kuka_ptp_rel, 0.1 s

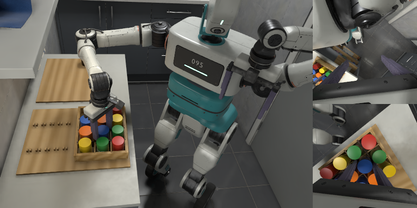R joints 82 47 -82 107 -95 93 -31, 445 -209 71, 0 0 -100, 100 0 0, 63. L joints 5 133 45 129 -27 91 -124, 217 214 333, 0 0 -100, 0 100 0, 128. Torso joints 320. Base. Camera 933 326 911, -62 -38 -68, -59 80 9

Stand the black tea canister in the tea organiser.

R: PTP_REL {A1 1.14, A2 -0.02, A3 0.76, A4 0.11, A5 1.18, A6 1.33, A7 0.14}
L: PTP_REL {A1 0.06, A2 -0.07, A3 -0.01, A4 0.05, A5 0.00, A6 0.03, A7 0.02}
